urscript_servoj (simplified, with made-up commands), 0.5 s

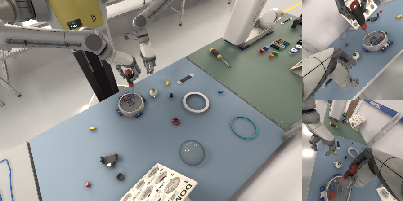R joints 99 46 -95 109 -103 36 -142, 523 38 203, 0 2 -100, 57 82 2, 26, tips 15 28 134, 25 70 136, 7 71 135, -11 65 132. L joints 85 67 -104 141 -148 65 -79, 432 192 93, 0 0 -100, -98 20 0, 42, tips 14 -22 134, 26 -80 135, 7 -80 135, -11 -44 71. Torso joints 780. Base. Camera 1014 -154 705, -50 31 -81, 57 82 -4
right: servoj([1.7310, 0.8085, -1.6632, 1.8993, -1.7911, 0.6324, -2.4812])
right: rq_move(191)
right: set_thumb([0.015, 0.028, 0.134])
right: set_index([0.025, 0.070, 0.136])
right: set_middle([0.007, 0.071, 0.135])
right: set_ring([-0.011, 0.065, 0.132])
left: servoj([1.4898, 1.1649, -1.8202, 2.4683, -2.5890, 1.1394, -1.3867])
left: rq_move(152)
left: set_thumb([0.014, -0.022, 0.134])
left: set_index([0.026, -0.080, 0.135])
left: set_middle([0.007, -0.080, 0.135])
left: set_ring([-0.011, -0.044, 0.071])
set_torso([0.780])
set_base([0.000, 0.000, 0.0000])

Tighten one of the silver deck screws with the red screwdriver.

right: servoj([1.7549, 0.7952, -1.6457, 1.9106, -1.7853, 0.6561, -2.4507])
right: rq_move(228)
right: set_thumb([0.013, 0.046, 0.129])
right: set_index([0.023, 0.060, 0.133])
right: set_middle([0.007, 0.064, 0.133])
left: set_index([0.026, -0.079, 0.135])
left: set_middle([0.007, -0.079, 0.135])
set_base([0.000, 0.000, -0.0002])
